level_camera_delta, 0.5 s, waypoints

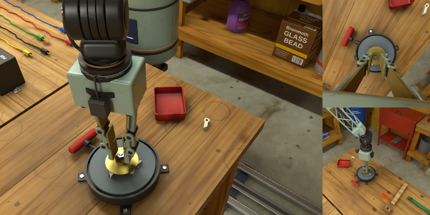R -96 565 435, 0 100 0, 97 0 -25, 26. Camera 660, 0 70 71, 100 1 0

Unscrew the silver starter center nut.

R500500501500587500500
